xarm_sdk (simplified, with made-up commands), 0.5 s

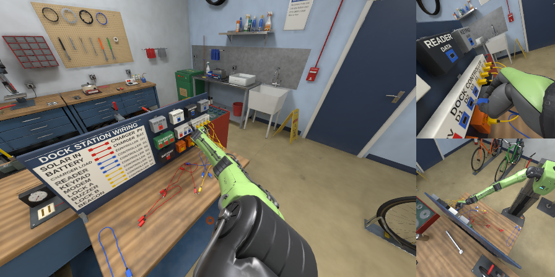R 587 -724 217, 81 -20 -55, -26 -96 -4, 2, tips 16 35 123, 16 60 124, 6 45 63, -10 43 56. Base. Head -60 36. Camera 94 -77 742, 41 -70 -58, -86 -50 0
arm.set_servo_cartesian([586.8, -724.1, 217.1, -175.7, -56.6, -18.8])
arm.set_gripper_position(18)
arm.move_thumb(16.3, 35.3, 122.9)
arm.move_index(15.6, 60.0, 124.4)
arm.move_middle(6.5, 44.8, 62.9)
arm.move_ring(-10.1, 43.1, 56.1)
base.move(0.0, 0.0, 0.0)
head.move(-59.8, 35.5)

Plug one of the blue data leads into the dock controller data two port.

arm.set_servo_cartesian([580.9, -719.5, 216.2, -176.6, -56.7, -18.0])
arm.set_gripper_position(0)
arm.move_thumb(19.3, 58.2, 113.0)
arm.move_index(20.6, 35.2, 113.5)
arm.move_middle(6.4, 44.8, 62.9)
arm.move_ring(-10.0, 42.3, 56.0)
base.move(-0.2, 0.0, -0.1)
